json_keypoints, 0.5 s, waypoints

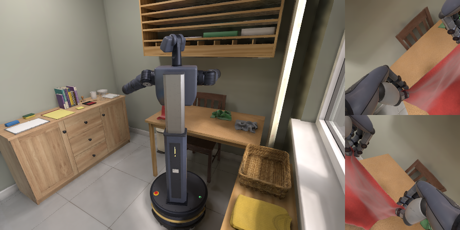R 470 1 263, 0 0 -100, 99 -12 0, 0, tips 16 31 124, 21 47 125, 4 45 125, -13 47 122, -28 49 109. L 548 193 263, 0 0 -100, -86 50 0, 0, tips 16 -35 125, 22 -51 126, 4 -50 126, -12 -47 122, -28 -49 109. Base. Camera -1218 -146 788, 91 14 -39, 13 -99 -3
{"right": {"points": [469.8, 0.4, 382.9, 460.1, 1.8, 262.9, 480.1, -0.7, 262.9], "thumb": [16.1, 30.8, 123.8], "index": [20.9, 47.1, 124.5], "middle": [3.5, 44.9, 124.6], "ring": [-12.6, 47.2, 121.8], "little": [-27.6, 48.9, 109.3]}, "left": {"points": [547.8, 193.3, 382.7, 539.5, 198.1, 262.7, 557.0, 187.9, 262.8], "thumb": [15.6, -35.2, 125.4], "index": [22.4, -50.8, 125.9], "middle": [4.0, -50.2, 125.6], "ring": [-12.2, -46.7, 121.8], "little": [-28.1, -49.1, 109.3]}, "base": [0.0, 0.0, 0.000]}

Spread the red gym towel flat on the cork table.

{"right": {"points": [430.4, 16.9, 428.1, 420.2, 17.8, 308.1, 440.1, 16.0, 308.1], "thumb": [18.7, 59.8, 112.3], "index": [18.8, 30.4, 116.0], "middle": [5.1, 37.9, 121.1], "ring": [-12.6, 47.7, 121.8], "little": [-27.9, 48.4, 109.2]}, "left": {"points": [508.8, 209.8, 428.5, 500.2, 214.5, 308.5, 517.4, 204.4, 308.6], "thumb": [18.9, -70.6, 108.9], "index": [18.6, -31.5, 116.7], "middle": [4.8, -40.8, 120.5], "ring": [-12.2, -46.6, 121.8], "little": [-27.1, -49.7, 109.3]}}
